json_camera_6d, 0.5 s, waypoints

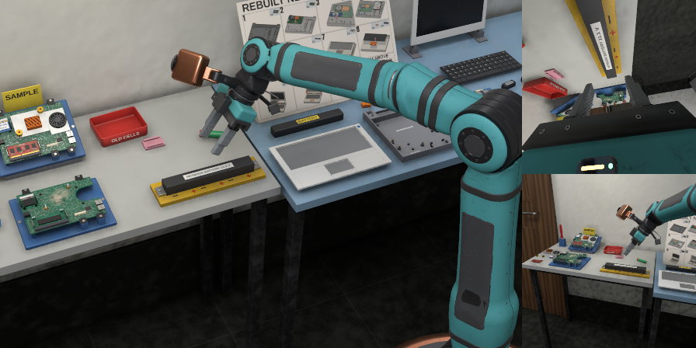R -110 -74 1929, -53 76 37, 42 62 -66, 56. Camera 1351, 4 -75 -66
{"arm": {"position": [-0.110, -0.074, 1.929], "rotation": [0.733, 0.199, 0.650, 0.423, 0.616, -0.665], "gripper": 0.056}}

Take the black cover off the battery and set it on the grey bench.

{"arm": {"position": [-0.118, -0.008, 1.984], "rotation": [0.734, 0.199, 0.649, 0.422, 0.615, -0.666], "gripper": 0.056}}
